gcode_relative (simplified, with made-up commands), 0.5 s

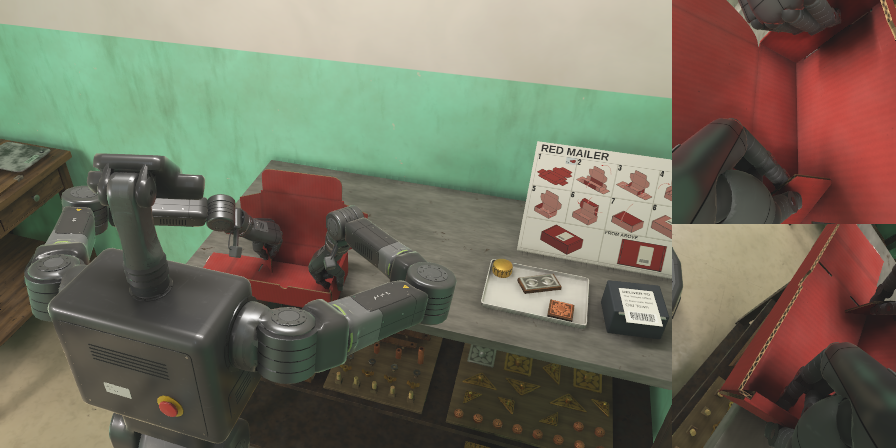R 494 -130 879, 14 -32 -94, 1 95 -32, 0, tips 16 35 123, 17 53 122, 6 44 65, -10 40 58, -21 40 53. L 544 73 892, 26 16 -95, -53 85 0, 0, tips 17 -40 124, 17 -51 125, 6 -45 62, -10 -43 56, -22 -42 50. Base. Camera -594 -537 1944, 75 28 -60, 33 -94 -3

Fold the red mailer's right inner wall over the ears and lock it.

T1 G91 G1 X0.4 Y-1.0 Z0.0 A11.1 B0.8 C0.1 S0.0
T1 M100 (middle) 0.1 1.3 -2.0
T1 M100 (little) -0.3 1.0 -2.1
